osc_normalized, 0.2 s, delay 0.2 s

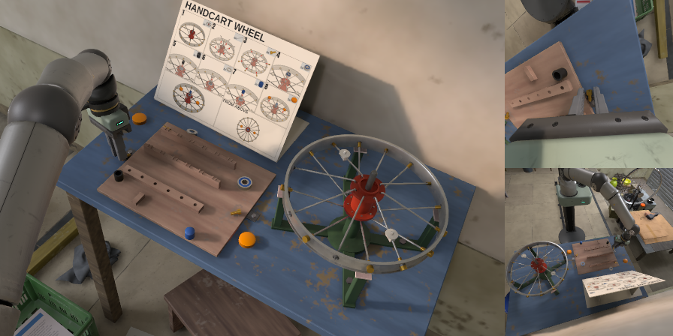R 635 272 17, -9 -25 -96, 31 91 -26, 17. Camera 37 -334 916, 61 26 -75, 48 -87 9

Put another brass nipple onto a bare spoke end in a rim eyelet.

[-0.001, 0.000, -0.009, 0.000, 0.000, 0.000, 0.69]
